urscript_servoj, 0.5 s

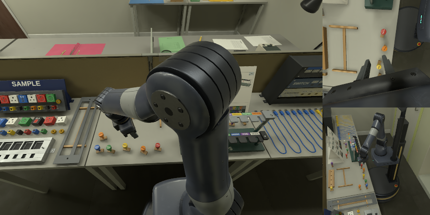R joints -47 27 96 -12 64 -57, 350 254 163, 7 -20 -98, -94 -35 1, 36. Torso joints 416. Head -3 50. Camera 17 150 717, 64 -3 -77, -5 -100 0
servoj([-0.8255, 0.4727, 1.6710, -0.2111, 1.1100, -0.9983])
rq_move(171)
set_torso([0.416])
set_head([-0.0511, 0.8713])

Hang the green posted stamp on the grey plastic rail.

servoj([-1.0145, 0.7188, 1.4745, -0.1927, 1.0173, -1.1032])
set_head([-0.0536, 0.8720])
